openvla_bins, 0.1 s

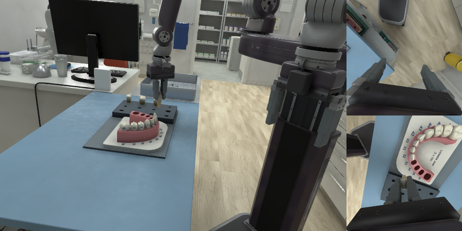R -54 -76 941, -7 92 39, -90 11 -42, 19. L 240 24 479, -8 92 39, 56 36 -75, 94. Base. Camera 439, 8 -92 -39

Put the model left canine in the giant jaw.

124 132 120 129 116 122 0 128 128 128 128 128 128 255 128 128 128
